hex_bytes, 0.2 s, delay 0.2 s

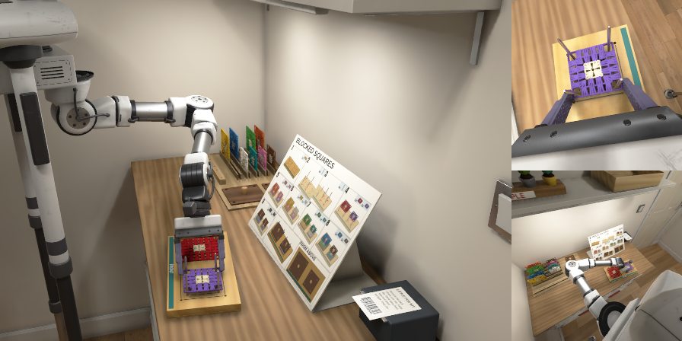R -131 660 991, 10 81 -58, -99 0 -16, 87. Base. Camera 702, 0 38 92, 100 0 0

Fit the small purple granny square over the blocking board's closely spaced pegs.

7FB7FC8027FB8097FA129800800800
